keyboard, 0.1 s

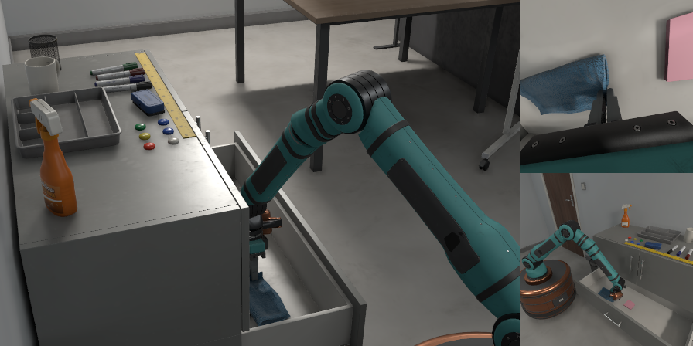R -12 1252 1584, 7 98 -19, -32 21 92, 5. Camera 1276, 0 50 87, 100 -1 0

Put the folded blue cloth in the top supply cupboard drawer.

> d1 r1 z25
